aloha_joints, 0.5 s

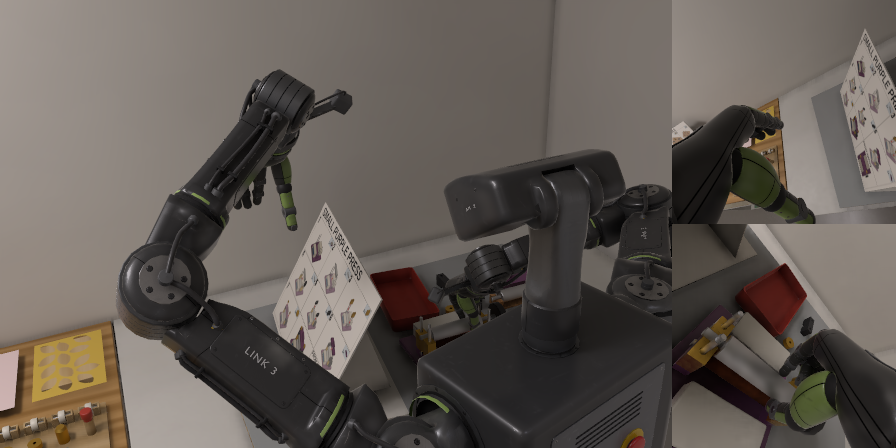R joints 96 61 -108 129 -137 85 -96, 439 -282 95, -1 -20 -98, 97 -24 4, 18, tips 15 24 125, 15 70 125, 6 44 74, -10 40 66, -22 39 60. L joints 134 32 -86 90 96 -98 59, 456 118 469, 0 0 -100, -100 0 0, 96, tips 15 12 123, 21 -106 124, 4 -106 125, -13 -107 122, -28 -104 102. Torso joints 438. Base. Camera -400 550 912, 75 -48 -45, -57 -82 -8
[2.343, 0.561, -1.505, 1.573, 1.679, -1.703, 1.023, 1.00, 0.015, 0.012, 0.123, 0.021, -0.106, 0.124, 0.004, -0.106, 0.125, -0.013, -0.107, 0.122, -0.028, -0.104, 0.102, 1.668, 1.069, -1.878, 2.253, -2.383, 1.490, -1.670, 0.18, 0.015, 0.024, 0.125, 0.015, 0.070, 0.125, 0.006, 0.044, 0.074, -0.010, 0.040, 0.066, -0.022, 0.039, 0.060, 0.438, 0.000, 0.000, 0.000]

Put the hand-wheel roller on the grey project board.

[2.343, 0.561, -1.505, 1.574, 1.679, -1.703, 1.023, 1.00, 0.015, 0.012, 0.123, 0.021, -0.106, 0.124, 0.004, -0.106, 0.125, -0.013, -0.107, 0.122, -0.028, -0.104, 0.102, 1.640, 1.063, -1.891, 2.248, -2.420, 1.477, -1.648, 0.00, 0.017, 0.048, 0.118, 0.018, 0.047, 0.119, 0.006, 0.044, 0.070, -0.010, 0.040, 0.062, -0.021, 0.040, 0.056, 0.438, 0.000, 0.000, 0.000]
